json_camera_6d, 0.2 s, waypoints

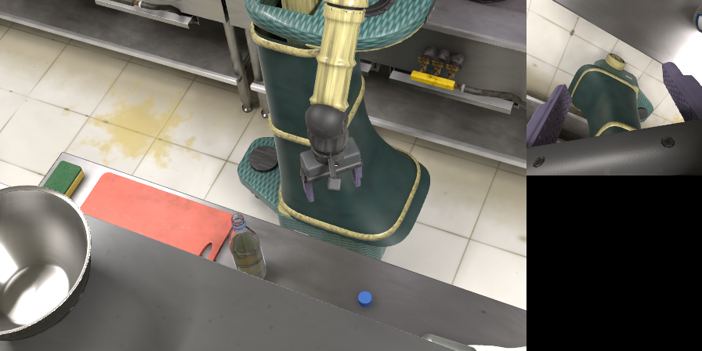R 144 25 1774, 12 58 81, -95 31 -7, 91. Camera 1727, -13 -57 -81
{"arm": {"position": [0.144, 0.025, 1.774], "rotation": [0.291, 0.758, -0.584, -0.949, 0.307, -0.075], "gripper": 0.091}}

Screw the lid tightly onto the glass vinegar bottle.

{"arm": {"position": [0.163, 0.073, 1.777], "rotation": [0.451, 0.693, -0.563, -0.884, 0.434, -0.174], "gripper": 0.081}}
